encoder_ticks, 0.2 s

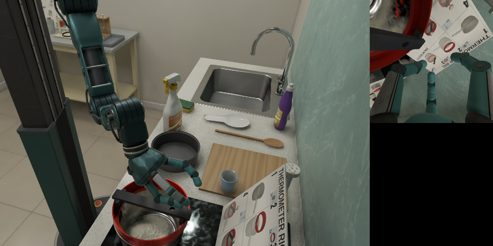R joints 63 26 99 2 -102 -44, 398 -470 1123, 74 -43 -51, 57 1 82, 46, tips 0 -20 152, 47 27 152, -17 10 153. Torso joints 835. Base. Camera 366 -884 1641, 5 81 -58, 100 -4 4
2767,2344,3177,2067,884,1549,46,0,-20,152,47,27,152,-17,10,153,835,0,0,2048

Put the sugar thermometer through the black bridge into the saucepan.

2727,2338,3177,2130,900,1749,46,0,-20,152,47,27,152,-17,10,153,835,0,0,2048
